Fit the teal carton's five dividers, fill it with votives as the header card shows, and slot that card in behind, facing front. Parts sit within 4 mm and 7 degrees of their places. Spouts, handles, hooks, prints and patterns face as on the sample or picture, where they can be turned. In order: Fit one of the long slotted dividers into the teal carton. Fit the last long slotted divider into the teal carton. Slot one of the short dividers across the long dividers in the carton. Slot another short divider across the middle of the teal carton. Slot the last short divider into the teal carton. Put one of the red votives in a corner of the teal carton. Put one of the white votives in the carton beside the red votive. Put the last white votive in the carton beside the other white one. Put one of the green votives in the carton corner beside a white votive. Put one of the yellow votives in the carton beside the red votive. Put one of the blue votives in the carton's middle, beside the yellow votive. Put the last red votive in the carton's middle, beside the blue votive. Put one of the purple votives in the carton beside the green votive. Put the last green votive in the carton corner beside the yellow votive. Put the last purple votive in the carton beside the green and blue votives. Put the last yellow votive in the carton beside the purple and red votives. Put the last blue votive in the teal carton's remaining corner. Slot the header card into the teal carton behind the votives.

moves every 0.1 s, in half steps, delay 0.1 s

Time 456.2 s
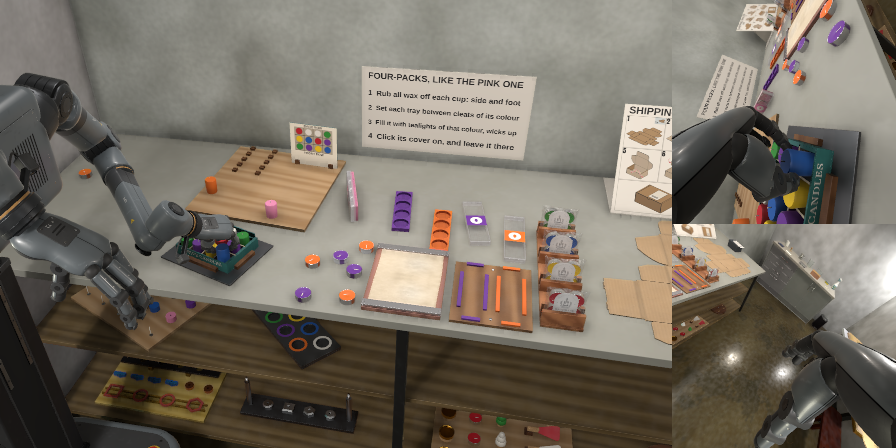C536 R418641408500600500598500479096t517487622i529606623m506607625r482607621e304601402 L421752582492588547407511465016t517476623i525432625m506455564r486457556e344696618

L499510498
hold
L500500500
hold
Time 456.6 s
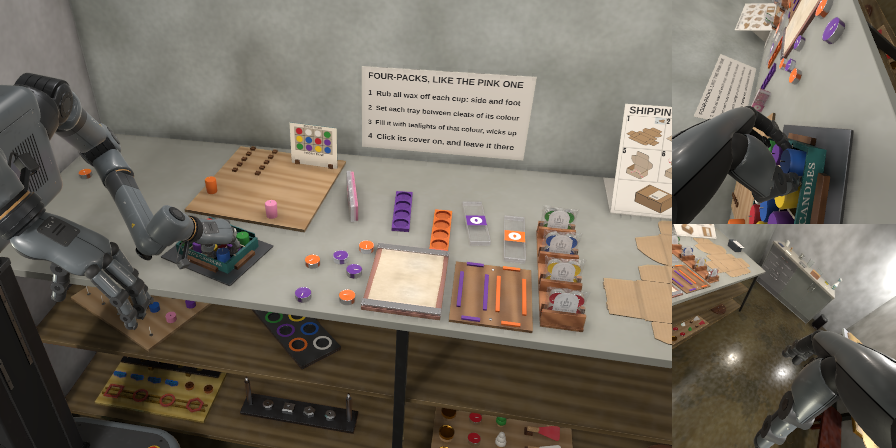C536 R418641408500600500598500479096t517487622i529606623m506607625r482607621e304601402 L421754582493588547407511465016t517476623i525432625m506455564r486457556e343696617

Lt501492499i499507498
Lt501497500i500502500
L500502500t500501500i500499500
Lt500501500i500499500
Lt500502500i500499500
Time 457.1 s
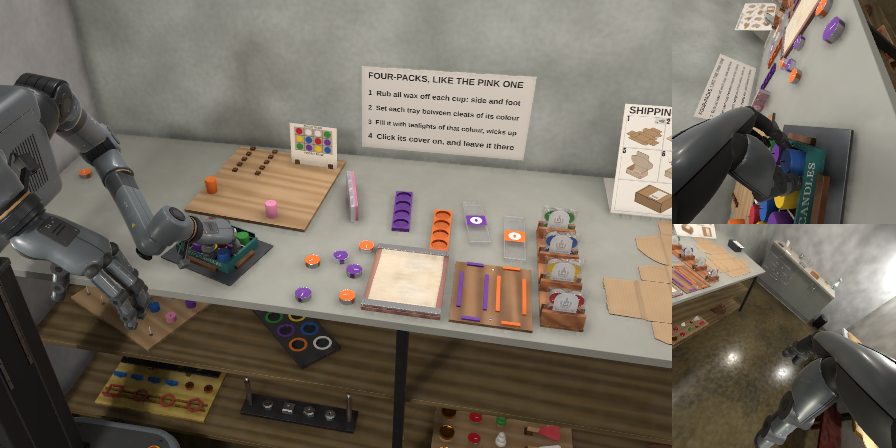C536 R418641408500600500598500479096t517487622i529606623m506607625r482607621e304601402 L421755582493588547407511465018t517477623i526430625m506455564r486457556e343696617

Lt500503500i500498500
L500496500i500498500
L500482500t500504500
L498466501t500502500i500499500m500501503r500501502e503490510
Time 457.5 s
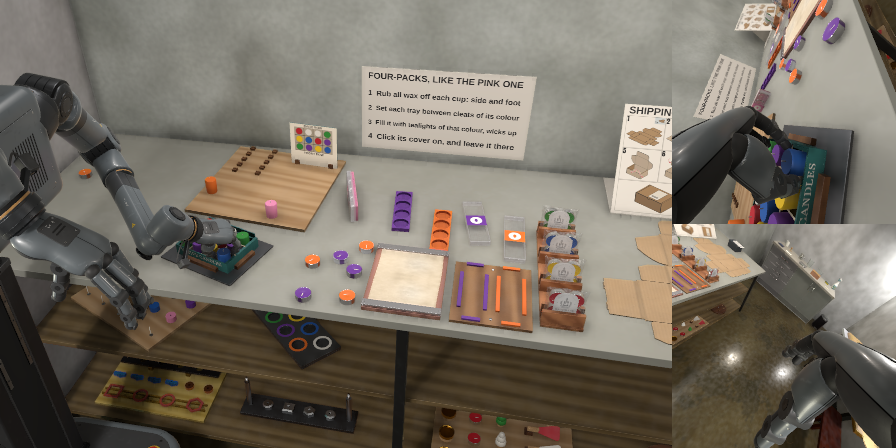C536 R418641408500600500598500479096t517487622i529606623m506607625r482607621e304601402 L421753582493588547407511465022t517480623i526428625m506455564r486457556e343696617

L498454501i500499500m500500506r500501505e504488512
L500450500i500499500m500500506r500501505e505490509
L500458500i500499500m500500506r500501505
L501474502m500500505r500501505
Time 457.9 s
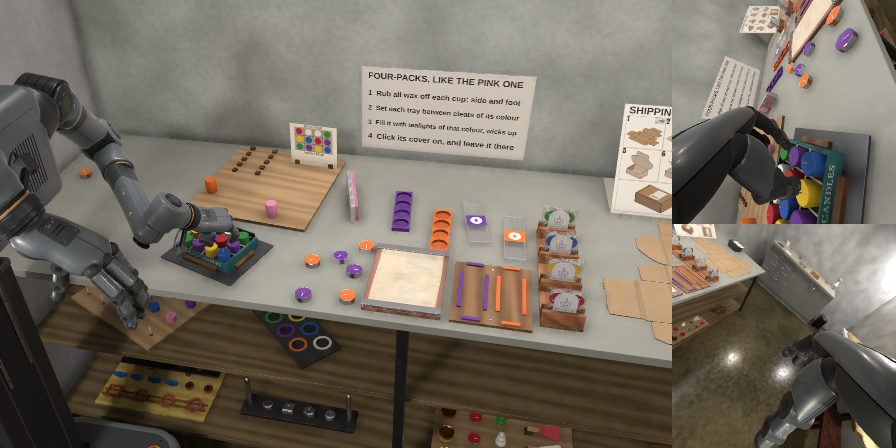C536 R418641408500600500598500479096t517487622i529606623m506607625r482607621e304601402 L421744582493588547407511465023t517481623i526427625m506456570r487458561e344694619

L501488502m500501504r500501505
hold
hold
Lm500500501
hold
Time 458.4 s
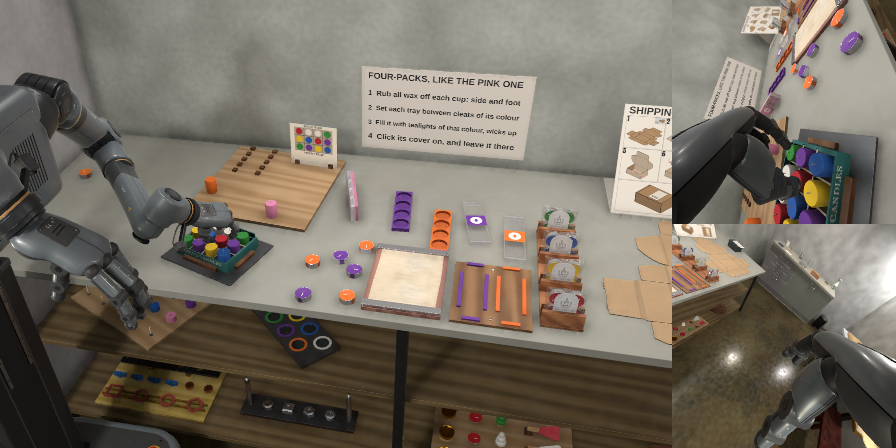C536 R418641408500600500598500479096t517487622i529606623m506607625r482607621e304601402 L421742582493588547407511465023t516481623i526427625m506457575r487459566e344694620

Lt500503501i500495501m500500505
Lt500513502i501487502m500498521
Lt500523501i502476501m500477541
Lt501526498i502476498m500444543
Lt501519497i502483497m500446528
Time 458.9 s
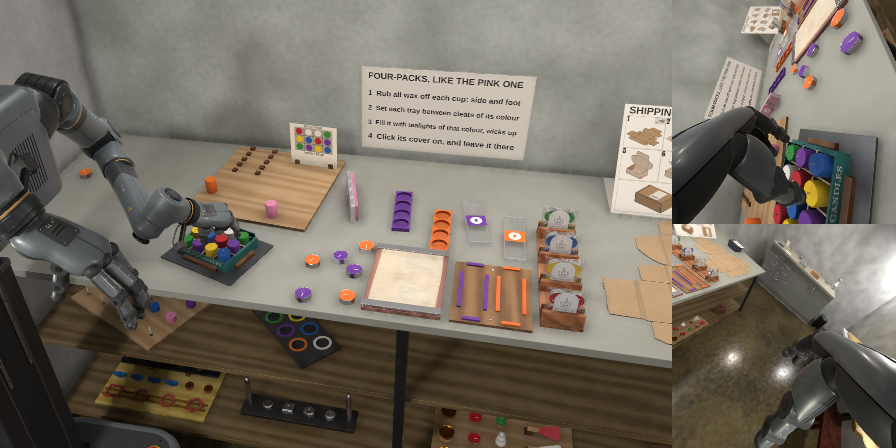C536 R418641408500600500598500479096t517487622i529606623m506607625r482607621e304601402 L421742582493588547407511465055t516498625i528407627m506446608r487459566e344694620

Li501491497m500459508
Lm500482500
Lm500492499
hold
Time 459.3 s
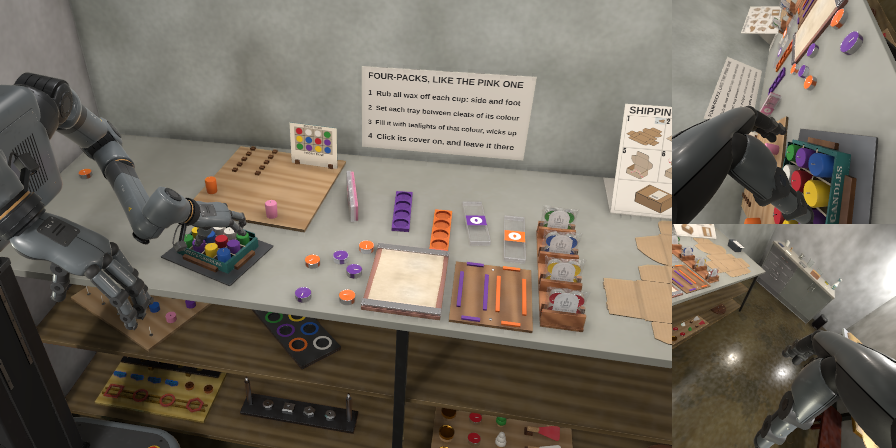C536 R418641408500600500598500479096t517487622i529606623m506607625r482607621e304601402 L421742582493588547407511465096t517512622i529397624m506395625r487459566e344694620

Lt500501500
hold
L501498502t500498501i500501501m500502500
L507494514499496498500t500492502i499507501m500508500
L514488531498494496500t500487502i499511501m500511500
L524478553497490495500i499511500m500511500
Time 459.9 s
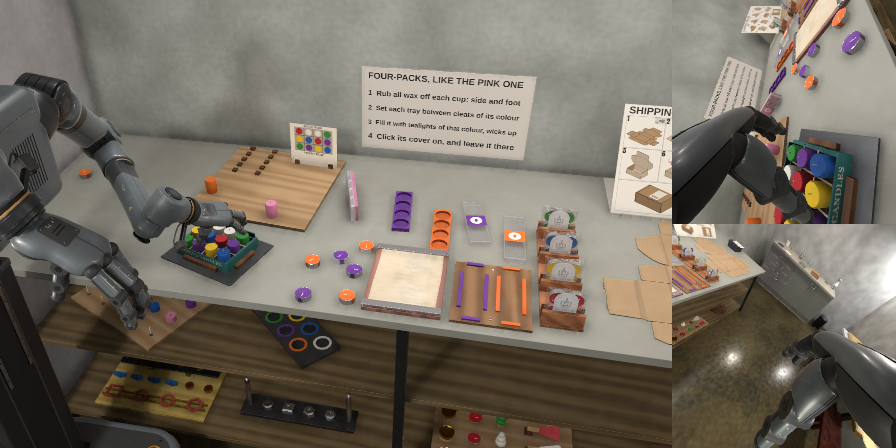C536 R418641408500600500598500479096t517487622i529606623m506607625r482607621e304601402 L422741583493588547408511464096t517510623i529399625m506396625r487459566e344693620

L531470572496488493500t500489500i499509499m500511500
L538466584497486490500t500491499i499508499m500512499e491466530
L538466589497484490500t499491500i499510500m500512500e494466528
L540464588497484490500t499489500i499512500m500512500
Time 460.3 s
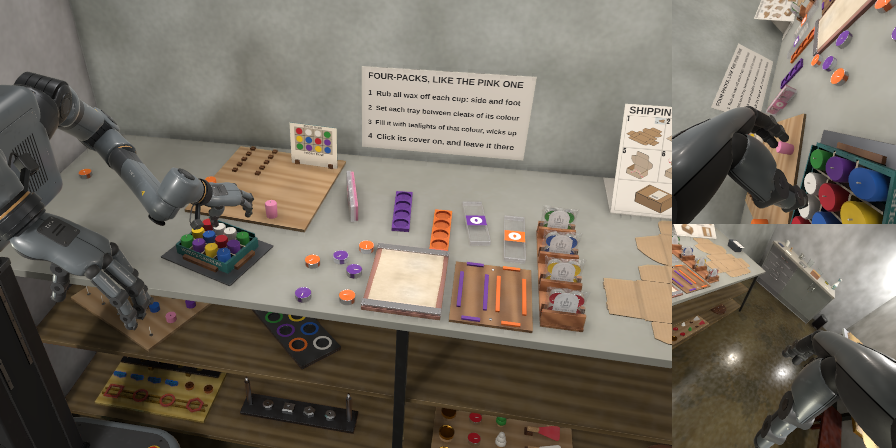C536 R418641408500600500598500479096t517487622i529606623m506607625r482607621e304601402 L429735599494590544412516455064t517494624i527414625m506413624r487459566e342686627

L540464589497484490500t500489500i499512500m500512500
L540462589497484490500t500490500i499512500m500512500
L540462589496484488500t500491500i499511500m500512500e500480513
L540464588496484488500t500491500i499506500m500505500e504482512
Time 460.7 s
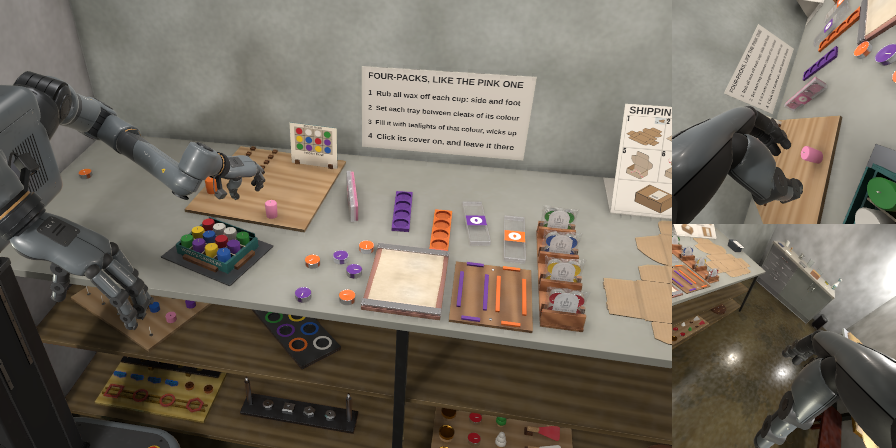C536 R418641408500600500598500479096t517487622i529606623m506607625r482607621e304601402 L436728616494591541419520445040t517483624i526427625m506426625r487459566e341683629

L540464589497484490500t500491500i500504500m500505500e509486509
L540464589497484490500t500498499i500503499e513488507
L540462589497484490500t500499500i500501500m500502500
L540462588497484490500t500499500i500501500
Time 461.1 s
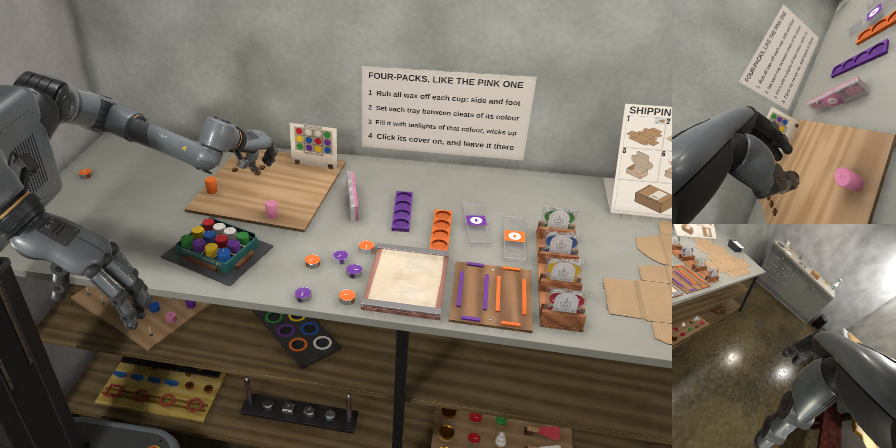C536 R418641408500600500598500479096t517487622i529606623m506607625r482607621e304601402 L445720636497593537428523435023t517474624i525435625m506434625r487459566e343679631

L540462588497484490500t500494499i500502500m500502499r500500499
L540464588496484488500t500499500i500500499m500501500r500501500e530488505
L540464589496484488500t500499500i500499500e534484505
L540462589497486490500r500500501e539484502
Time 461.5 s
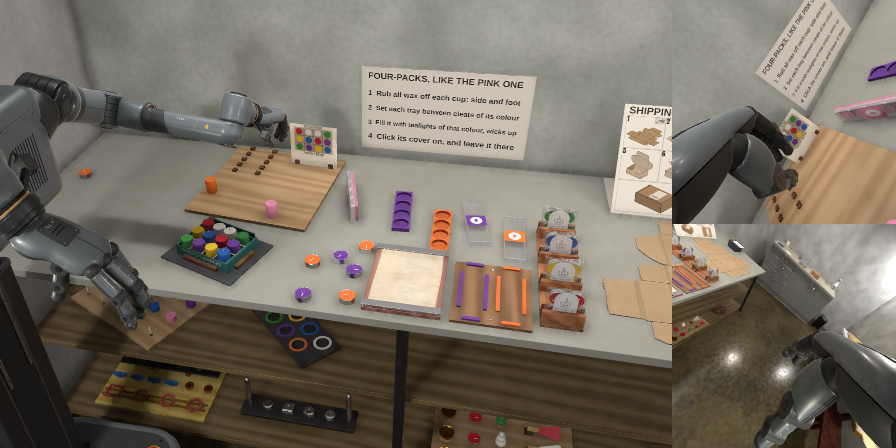C536 R418641408500600500598500479096t517487622i529606623m506607625r482607621e304601402 L454712655499594533438526426019t517471623i525436624m506436624r487460566e348678632

L540462588499486489500e543484500
L540462588499484489500e549482499
L540462588497484490500
L540462588497484490500
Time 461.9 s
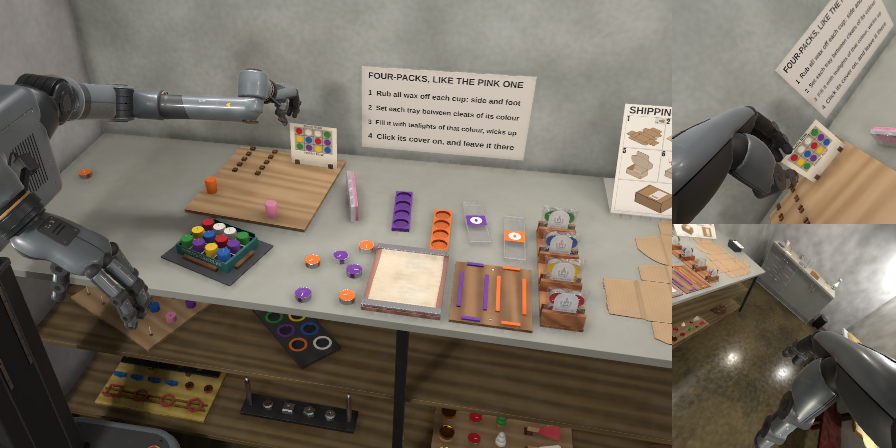C536 R418641408500600500598500479096t517487622i529606623m506607625r482607621e304601402 L462704674502595531449528419020t517472624i525435625m506435625r487460567e358674632

L540464588497484490500
L540466585499486489500
L538470580499486489500
L532478569500488491500
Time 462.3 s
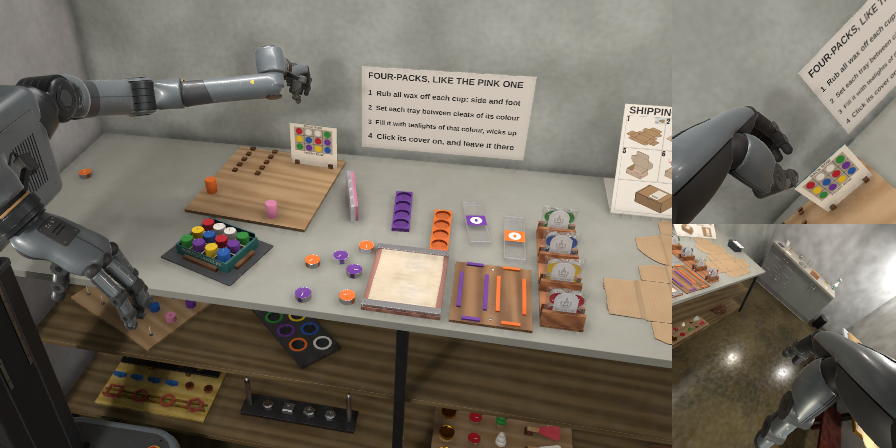C536 R418641408500600500598500479096t517487622i529606623m506607625r482607621e304601402 L472695695506596528462528412020t517472624i525435625m506435625r487460567e377667627

L527484556499490494500
L520496537500494496500
L511502521503496496500
L505504509
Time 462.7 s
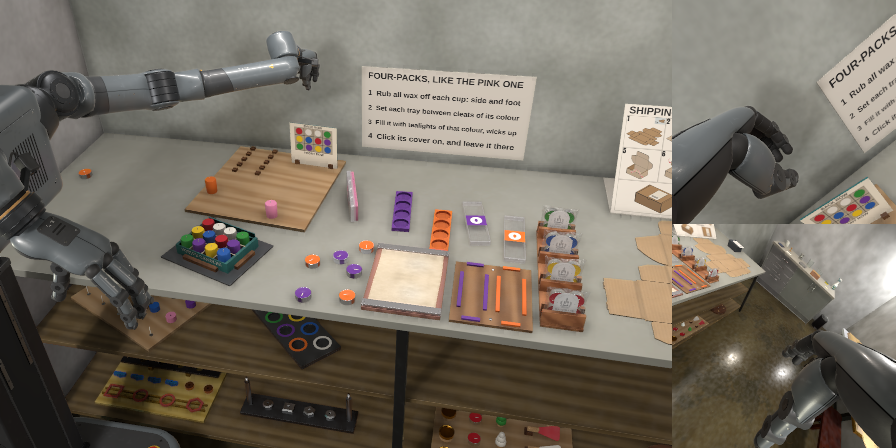C536 R418641408500600500598500479096t517487622i529606623m506607625r482607621e304601402 L477693705508596526469527409020t517472624i525435625m506435625r487460567e388662622

hold
hold
hold
hold
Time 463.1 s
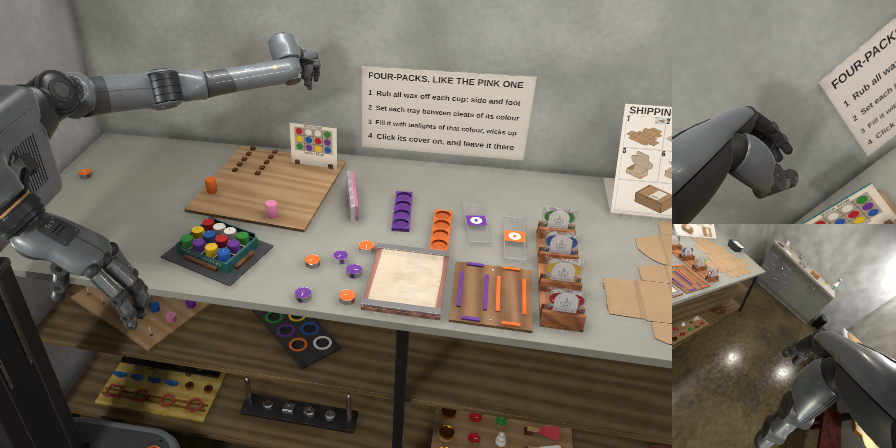C536 R418641408500600500598500479096t517487622i529606623m506607625r482607621e304601402 L477694707509596527470529409020t517472624i525435625m506435625r487460567e390661621

R500508500e500508500 L500508500e499506503
R500522500e500522500 L500522500e499518503
R500534500e500536500 L500536500e500534500
R500546500e498540501 L500546500e502542499
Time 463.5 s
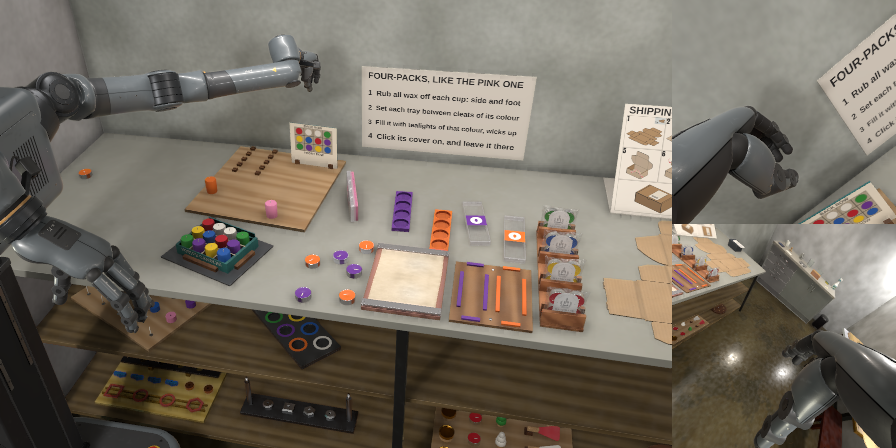C536 R418643408500600500598500479096t517487622i529606623m506607625r482607621e304603402 L477696707509596527470529409020t517472624i525435625m506435625r487460567e390663621

R500552500e498540501 L500552500e501544497
R500544500e498538501 L500544500e500540500
R499540498e499538503 L499540498e500540500
R499536498e500538500 L499536498e500538500
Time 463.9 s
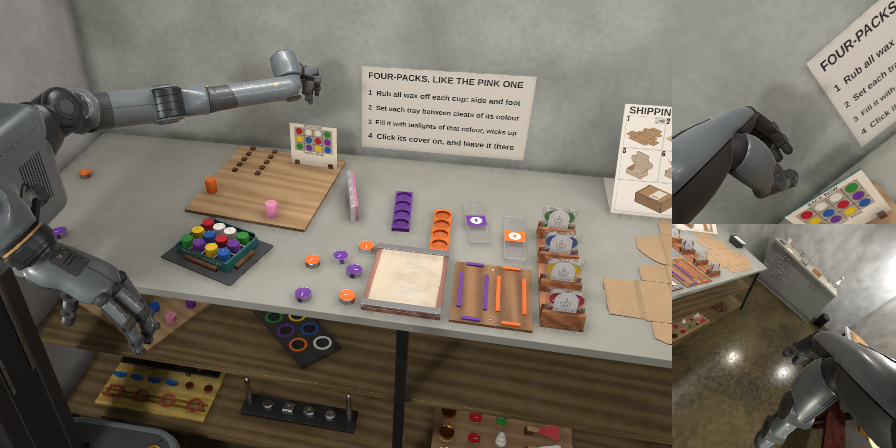C536 R418654408500600500598500479096t517487622i529606623m506607625r482607621e304611402 L477707707509596527470529409020t517472624i525435625m506435625r487460567e390672621

R498534501e500538500 L500534500e500536500
R500536500e500538500 L500536500e502536499
R500538500e500538500 L500538500e502536499
R500538500e500536500 L500536500e500536500
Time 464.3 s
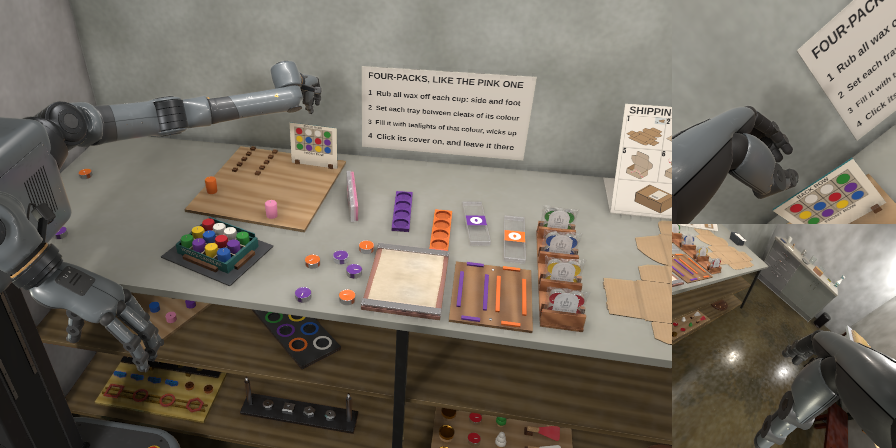C536 R418663408500600500598500479096t517487622i529606623m506607625r482607621e304621402 L477716707509596527470529409020t517472624i525435625m506435625r487460567e390683621

R500536500e501536502 L500534500e500536500
R500532500e500538500 L500532500e501536502
R500524500e502542499 L500526500e499534503
R500512500e502526499 Le499520503
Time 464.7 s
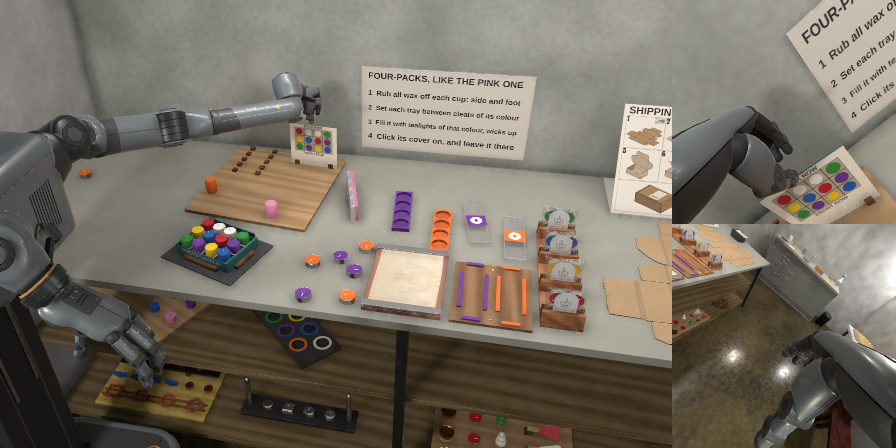C536 R418670408500600500598500479096t517487622i529606623m506607625r482607621e304630402 L477723707509596527470529409020t517472624i525435625m506435625r487460567e390690621

Re500508500
hold
R497502499
hold
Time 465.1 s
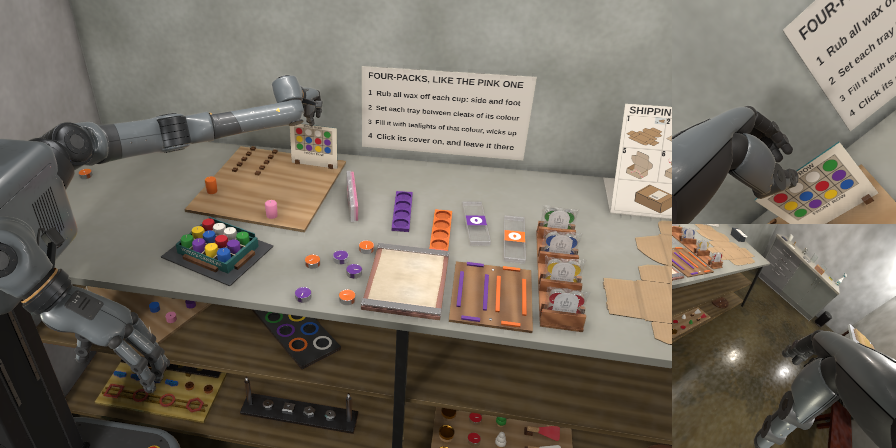C536 R418671408500600500598500479096t517487622i529606623m506607625r482607621e304631402 L477724707509596528470529409020t517472624i525435625m506435625r487460567e390691621

L500504500
L498512501498500501500
L496520500496500502500
L496524500
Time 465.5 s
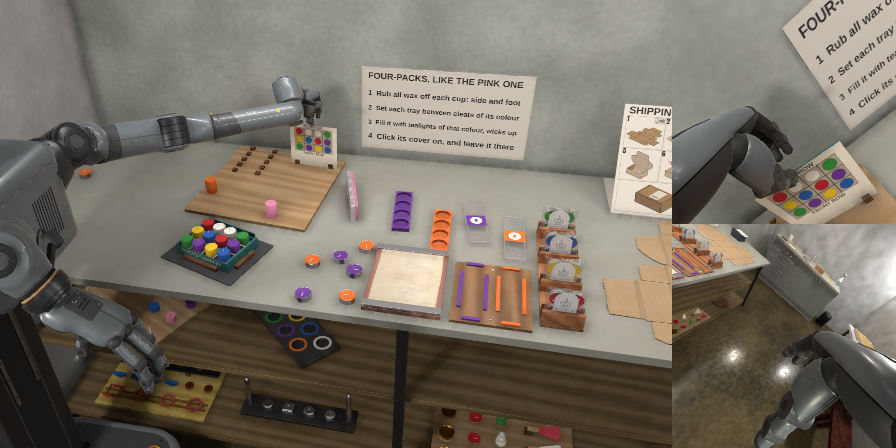C536 R418671408500600500598500479096t517487622i529606623m506607625r482607621e304631402 L477725707509596527470528409020t517472624i525435625m506435625r487460567e390691621

L498524501498500501500
L500524500
L500522500t500498500i500502500m500502500
L498520501t500495500i500505500m500505500
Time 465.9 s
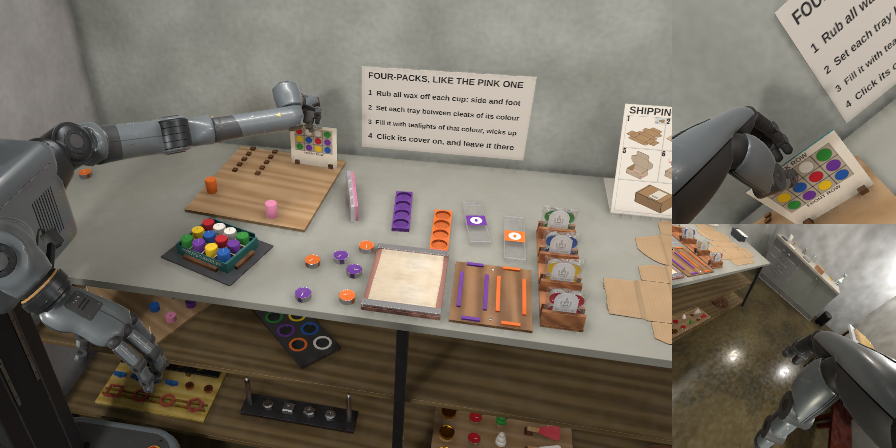C536 R418671408500600500598500479096t517487622i529606623m506607625r482607621e304631402 L477730707508596525470527408020t517472624i525435625m506435625r487460567e391692620

L500516500m500505500
L500510500t500495500i499505500m500505500
Lt500496500i499505500m500505500
Lt500496500i499505500m500505500
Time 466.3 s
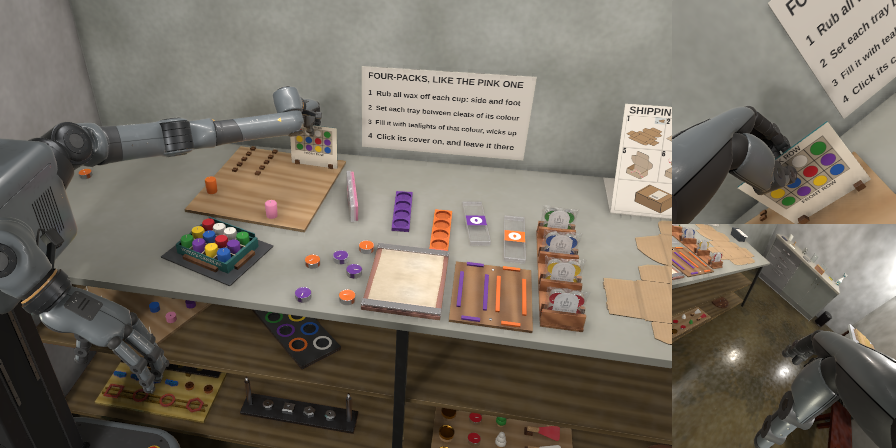C536 R418671408500600500598500479096t517487622i529606623m506607625r482607621e304631402 L477734707508596525470527408010t517467624i525440625m506441625r487460567e392693619

Lt500496500i499506500m500505500
Lt500496500i499506500m500505500
hold
Lt501494498i500503498m500503498r500500499
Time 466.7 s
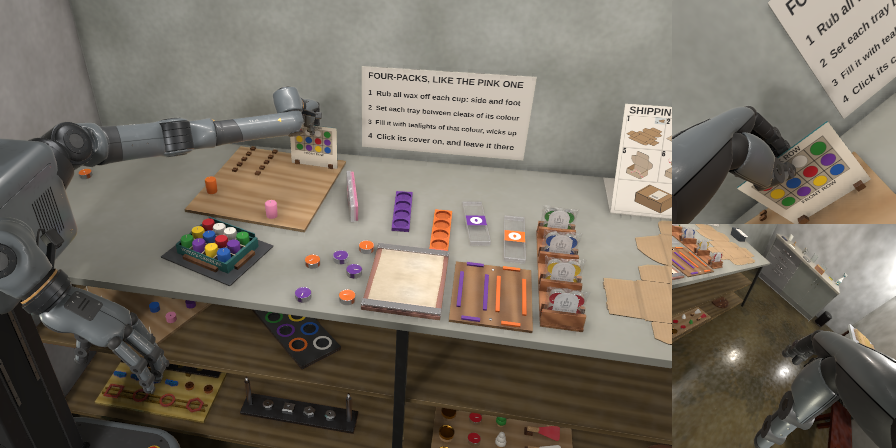C536 R418671408500600500598500479096t517487622i529606623m506607625r482607621e304631402 L477734707508596525470527408001t517463624i524446625m506446625r487460567e392693619

Lt502487495i500505497m500505496r500500497
Lt502481492i499508496m500507495
Lt502483493m500508496r500500497
Lm500509496r500500497
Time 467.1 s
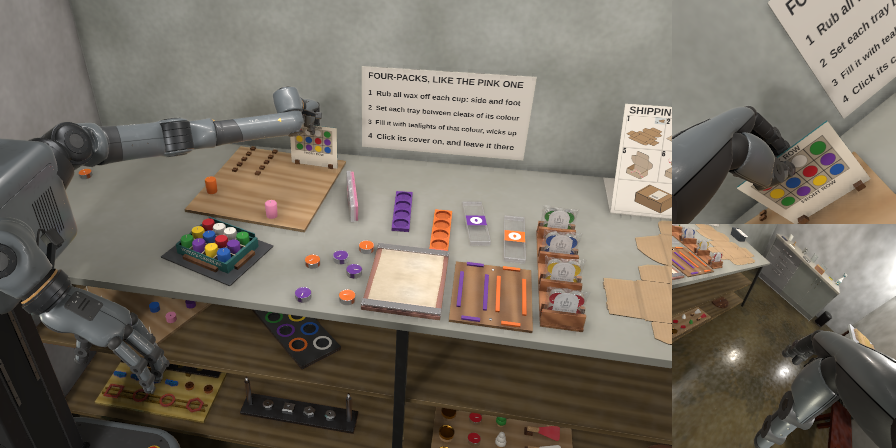C536 R418671408500600500598500479096t517487622i529606623m506607625r482607621e304631402 L477734707508596525470527408000t517461623i524447624m506446624r487460565e392693619

R500494500e501494497 L499492498i499509496r500500497e496494502
R500480500e501482497 L500480500t502484494r500500497e496482502
R500466500e500468500 L498466501e498468501
R498454501e502462499 L498454501r500500497e496460502
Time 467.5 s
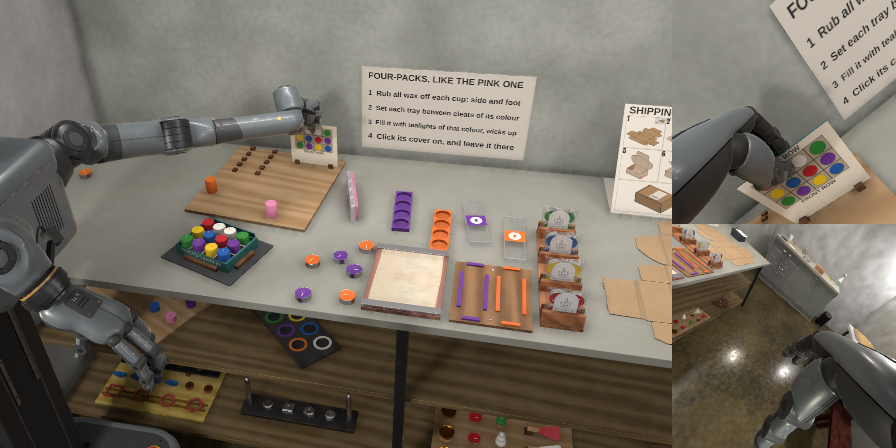C536 R418669408500600500598500479096t517487622i529606623m506607625r482607621e304629402 L477732707508596525470527408000t517461623i524447624m506447624r487460561e391691619

R498450501e501460497 L500450500e497458504
R500456500e502462499 L500456500e498460501
R499462498e502462499 L500460500m500507496r500499498e498462501
R500462500e499462498 L500460500e498462501
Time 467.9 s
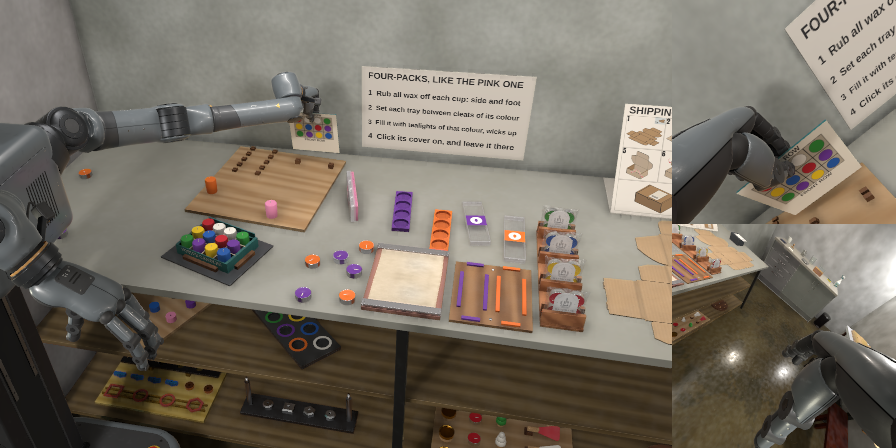C536 R418659408500600500598500479096t517487622i529606623m506607625r482607621e304621401 L477722707508596525470527408000t517461623i524447624m506448624r487460558e391682620

R500460500e500462500 L500460500e500462500
R500464500e500462500 L500464500r500498499e500464500
R499466498e500464500 L498466501e499466498
R500464500e499462498 L500464500e499464498
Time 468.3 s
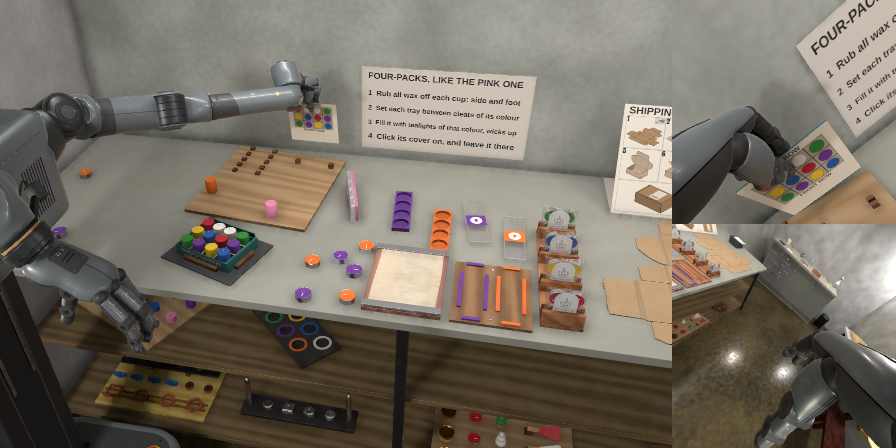C536 R418651408500600500598500479096t517487622i529606623m506607625r482607621e304613401 L477713707508596525470527408000t517461623i524447624m506448624r487458557e391674620

R500464500e500460500 L499464498e499462498
R500464500e498458501 L499464498e499462498
R500472500e497456504 L500472500e503462496
R500486500e498472501 L500484500e503476496
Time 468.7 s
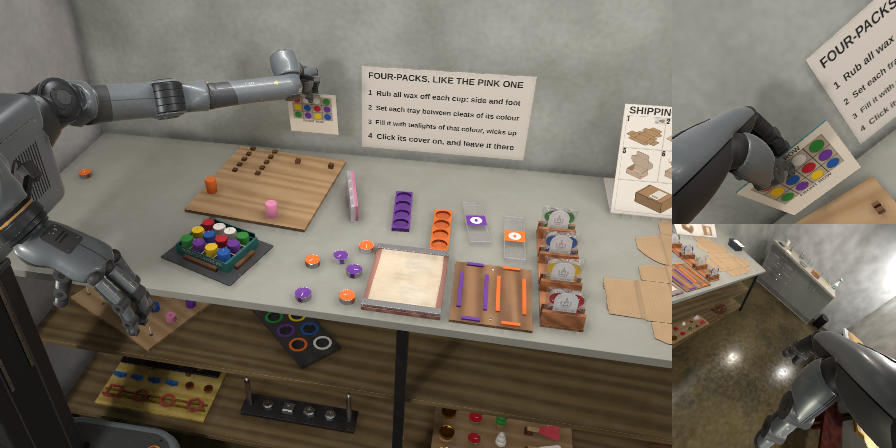C536 R418642408500600500598500479096t517487622i529606623m506607625r482607621e304602402 L477705707508596525470527408000t517461623i524447624m506448624r486457556e391664619

hold
R500500500
hold
hold
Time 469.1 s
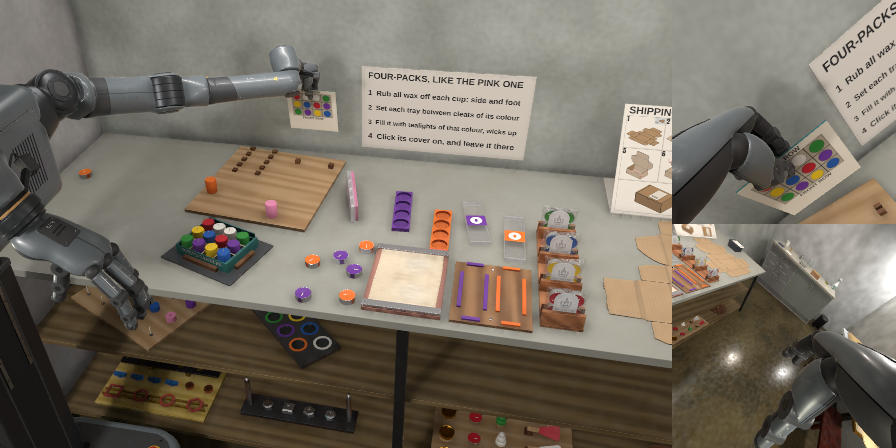C536 R418641408500600500598500479096t517487622i529606623m506607625r482607621e304601402 L477704707508596525470527408000t517461623i524447624m506448624r486457556e391663619

L491502487500502500500
L483504468
L467508447499504503500
L458508429497506504500
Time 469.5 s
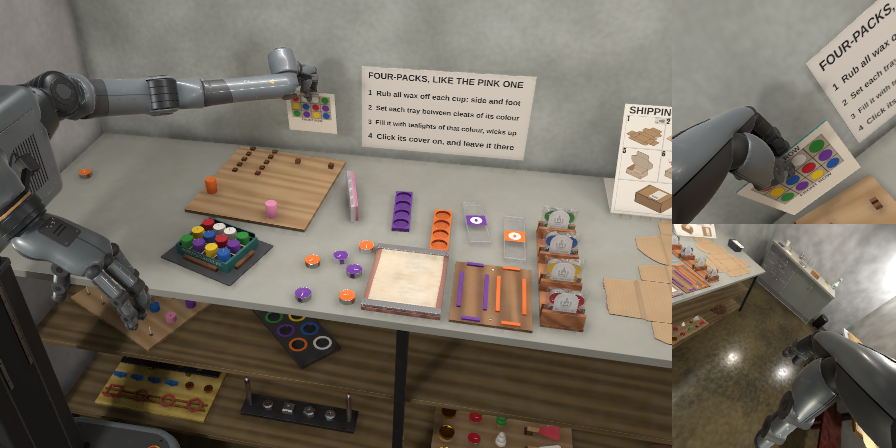C536 R418641408500600500598500479096t517487622i529606623m506607625r482607621e304601402 L475704703508596526469527409000t517461623i524447624m506448624r486457556e385667623

L452508417497506504500
L450506409497506504500
L449508407497508506500
L450510409497508506500
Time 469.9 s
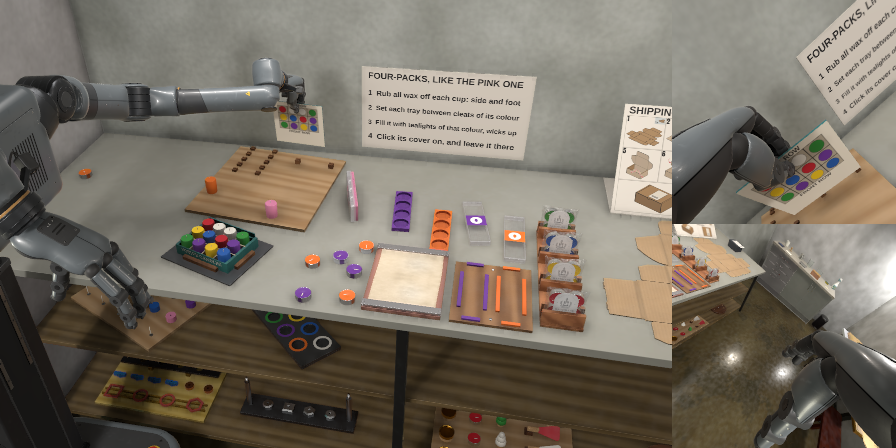C536 R418641408500600500598500479096t517487622i529606623m506607625r482607621e304601402 L465706687507597525464526410000t517461623i524447624m506448624r486457556e365674630

L450510409497506506500e439518505
L450510409498506505500e443514503
L450510409498508505500e448514500
L451508408496508505500e452516496
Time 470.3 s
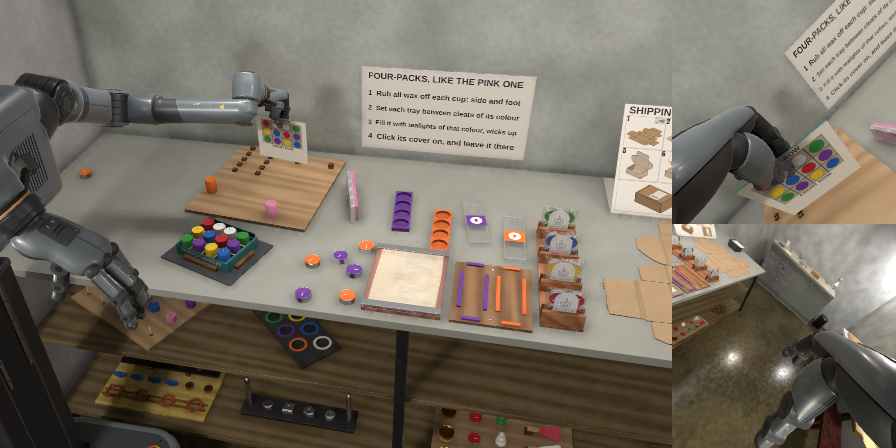C536 R418641408500600500598500479096t517487622i529606623m506607625r482607621e304601402 L455708667505597524459524412000t517461623i524447624m506448624r486457556e351678631

L451508408496506505500e459516495
L451510408498506505500e462514493
L450510406498508505500e466512491
L449510407497508506500e469512492
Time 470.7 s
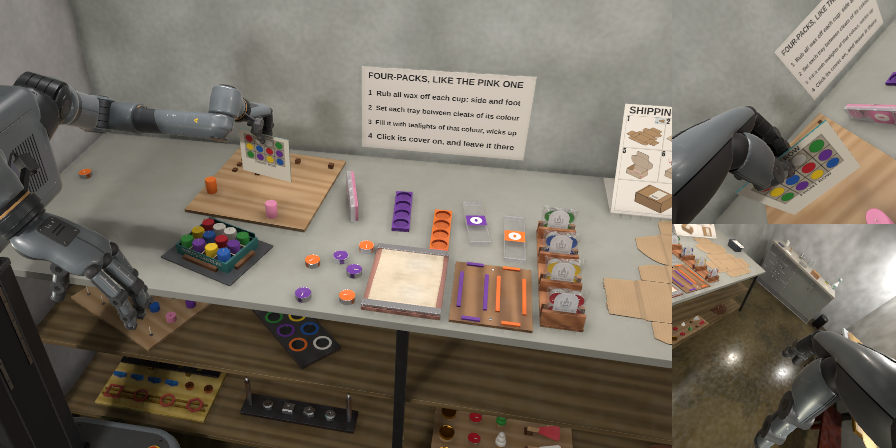C536 R418641408500600500598500479096t517487622i529606623m506607625r482607621e304601402 L443710645503597522453521415000t517461623i524447624m506448624r486457556e339682629

L450510409497506506500e473512492
L450510409498506505500e477510492
L453512412498508505500e482508491
L456516417496506505500e486510491
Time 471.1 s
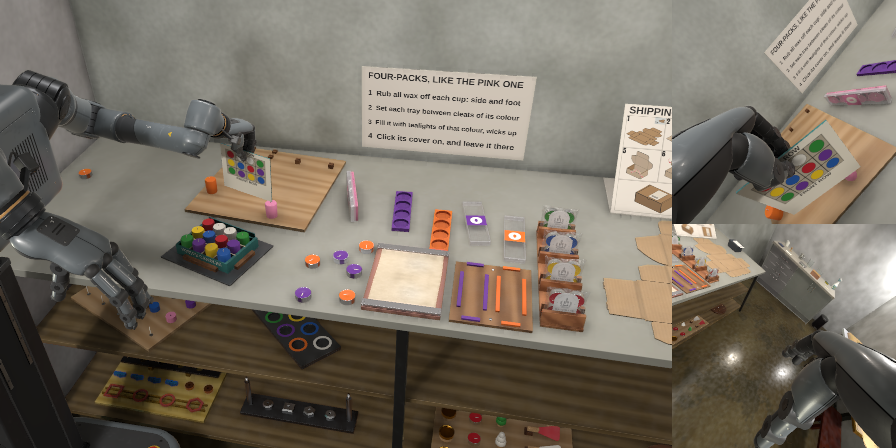C536 R418641408500600500598500479096t517487622i529606623m506607625r482607621e304601402 L433712628502598521448519417000t517461623i524447624m506448624r486457556e335683628

L463516429497504504500
L471518445499504503500
L482518466499504503500
L491516482
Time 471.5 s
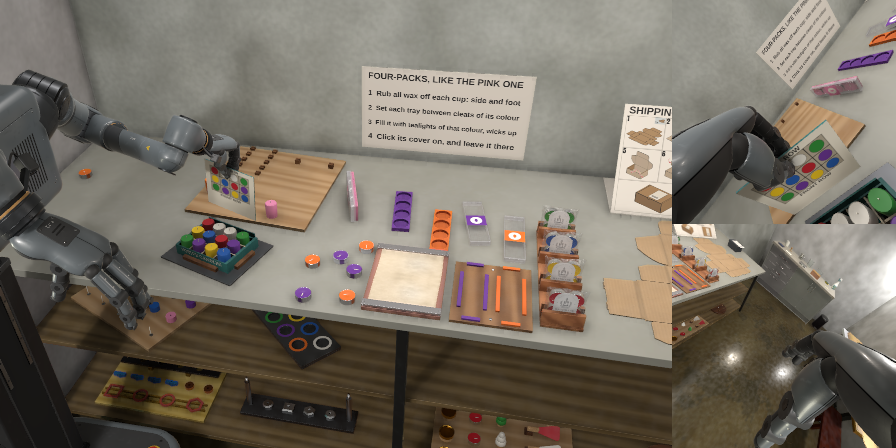C536 R418641408500600500598500479096t517487622i529606623m506607625r482607621e304601402 L425715612500598520445517418000t517461623i524447624m506448624r486457556e332685627

L496510493
L499504498498500501500
hold
hold
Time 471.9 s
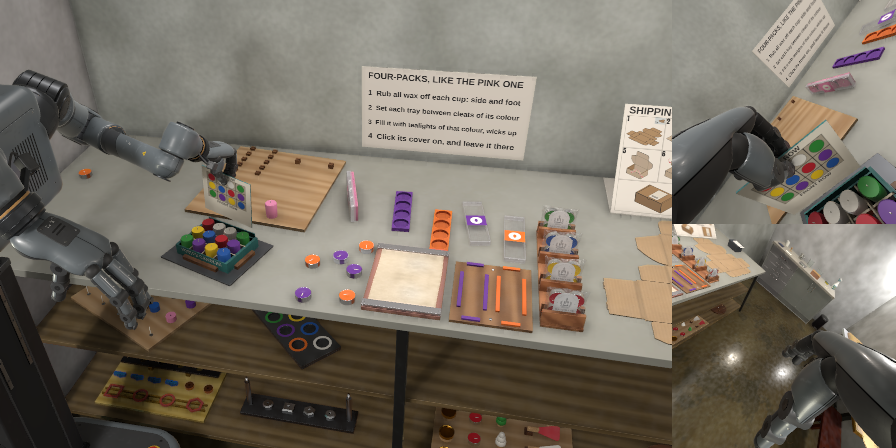C536 R418641408500600500598500479096t517487622i529606623m506607625r482607621e304601402 L424717610500598520444516419000t517461623i524447624m506448624r486457556e332686626

L499504498498500501500
L498510496
L498514496
L499516498
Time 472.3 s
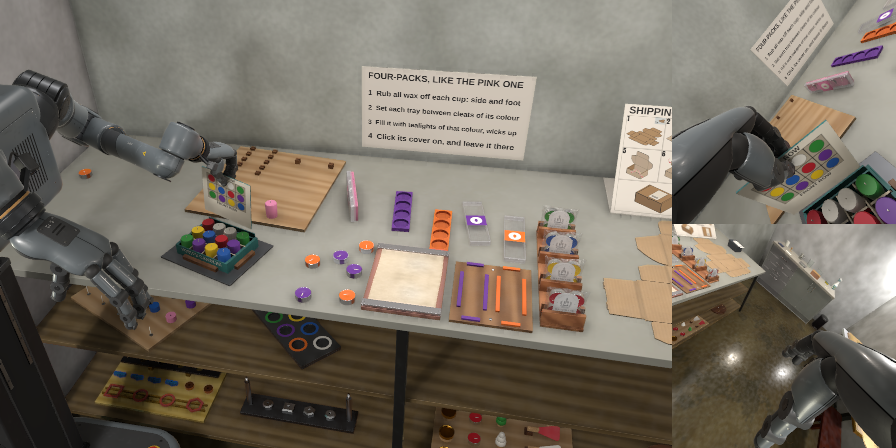C536 R418641408500600500598500479096t517487622i529606623m506607625r482607621e304601402 L423718610499598519444515419000t517461623i524447624m506448624r486457556e332686626

L500518500t503482493i499508497m500506497
L501518502
L502514504
L503510505
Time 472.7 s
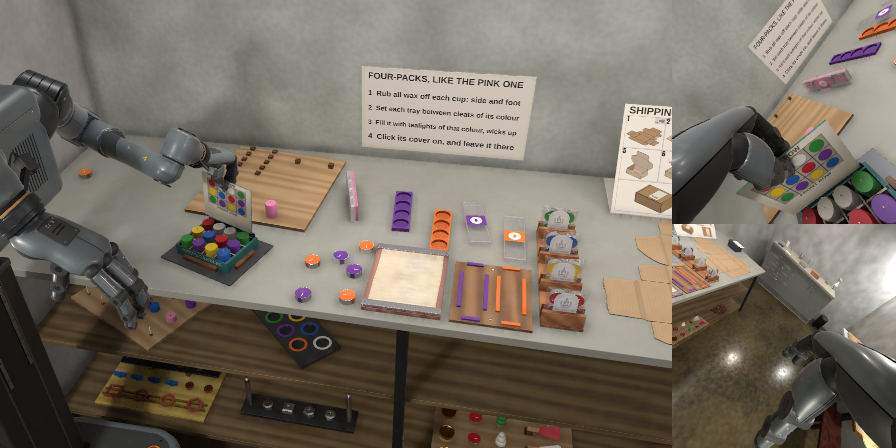C536 R418641408500600500598500479096t517487622i529606623m506607625r482607621e304601402 L423723610499598519444515419000t517461623i524446624m506448624r486457556e331687625

L503510505
L501510502e503496505
L500512500
L500512500
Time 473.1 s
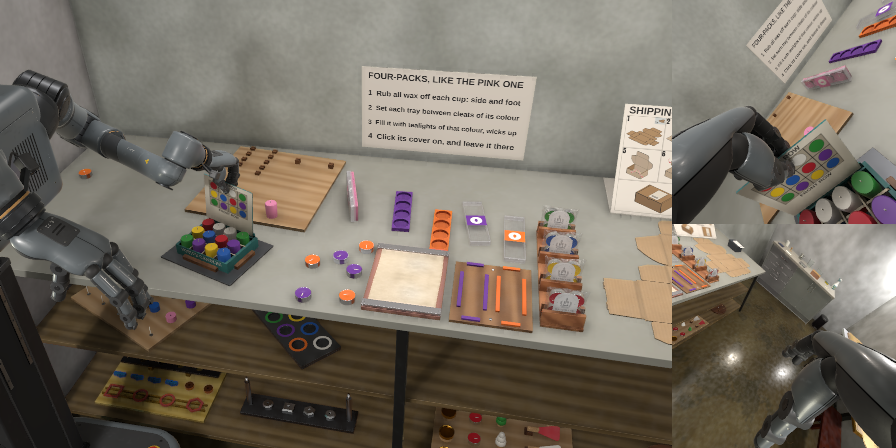C536 R418641408500600500598500479096t517487622i529606623m506607625r482607621e304601402 L424725610499598519444515419000t517461623i524447624m506447624r486457556e331687625

hold
hold
L500500500
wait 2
L499504498499502498500
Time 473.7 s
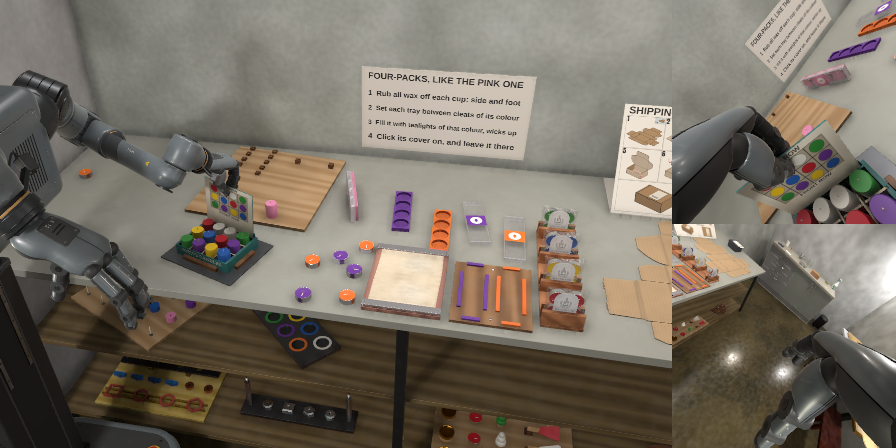C536 R418641408500600500598500479096t517487622i529606623m506607625r482607621e304601402 L424726611499598519444515419000t517461623i524447624m506447624r486457556e331687626

L499508498500504496500
L494512501499502494500
L491516505496500493500
L489518506494500492500
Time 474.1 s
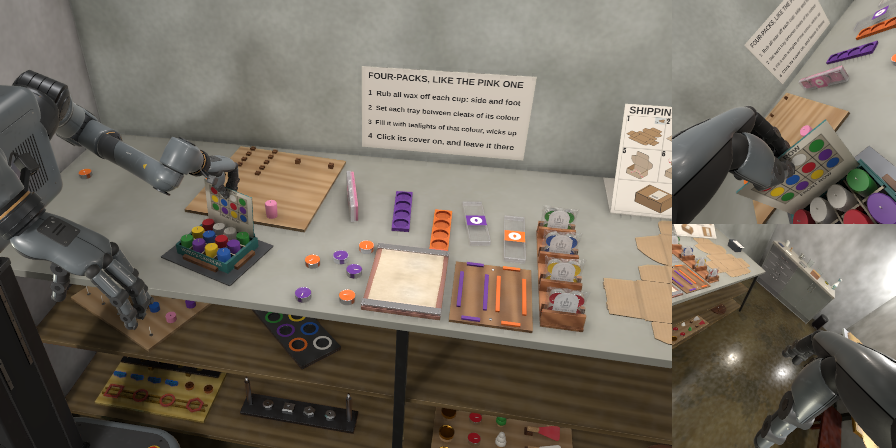C536 R418641408500600500598500479096t517487622i529606623m506607625r482607621e304601402 L423729611503598517443516420000t517461623i524447624m506447624r486457556e327686625

L490520507496500493500
L492520506496500493500
L493518504
L496510502
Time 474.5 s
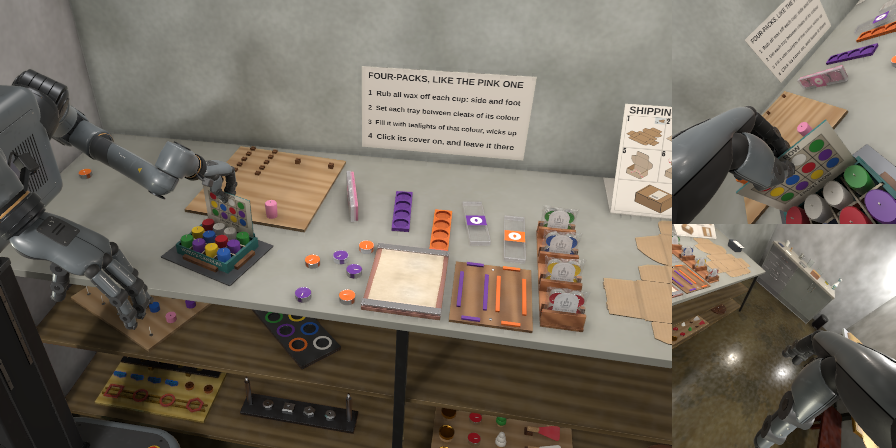C536 R418641408500600500598500479096t517487622i529606623m506607625r482607621e304601402 L422733612508599515443516419000t517461623i524447624m506447624r486457556e323685625

L500502500499500498500
L500500500
hold
Lt501487496i499507498m500505498
